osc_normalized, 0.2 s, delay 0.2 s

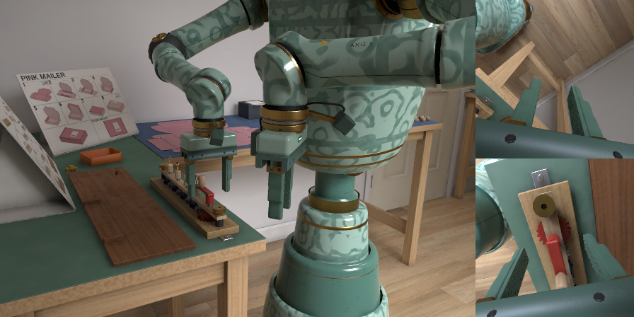R 337 -13 84, 0 -1 -100, 100 0 0, 70. L 349 279 153, 0 -1 -100, 76 65 0, 35. Base. Camera 694 790 403, -45 -85 -28, -88 47 1

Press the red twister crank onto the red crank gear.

[0.057, -0.193, 0.153, -0.001, 0.000, -0.176, -0.27, 0.000, 0.000, 0.000, 0.000, 0.000, 0.000, 0.37, 0.000, 0.000, 0.000]
